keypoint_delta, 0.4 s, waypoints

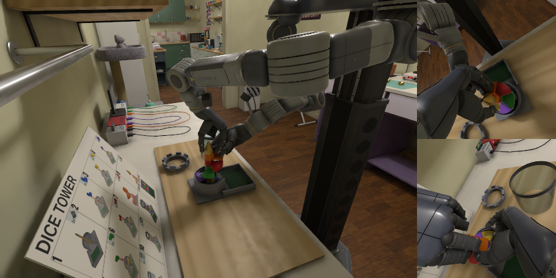R 8 374 621, -59 42 -69, -60 36 72, 35, tips 17 12 125, 15 81 126, 6 43 74, -10 40 66, -21 39 59. L -11 336 588, -24 97 -11, -87 -26 -41, 30, tips 14 -24 125, 24 -68 125, 6 -69 125, -10 -42 57, -22 -42 51. Base. Camera 502, -2 46 89, 100 4 0

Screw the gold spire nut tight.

R500505500490511514509498492t486511498m500500499r500500500l500500499 L478500518572499436510501497t500500500i500498500m500499500r500501505l501502504 B500500500
